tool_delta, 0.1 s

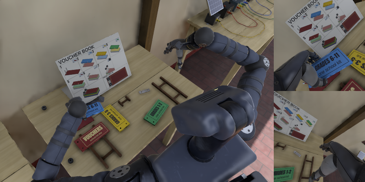R 236 616 713, 0 100 0, -47 0 88, 96, tips 15 -12 123, 21 106 124, 4 106 125, -13 107 122, -28 104 102. L -193 845 531, 6 100 5, 48 2 -87, 67, tips 15 -6 124, 21 -87 125, 4 -87 125, -13 -87 122, -28 -84 109. Base. Camera 928, 8 77 63, 100 -10 0

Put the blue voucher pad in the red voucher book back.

R500500500 L474505502502500484485t501475498i500514499m500506499r500503500l500500500 B500500500
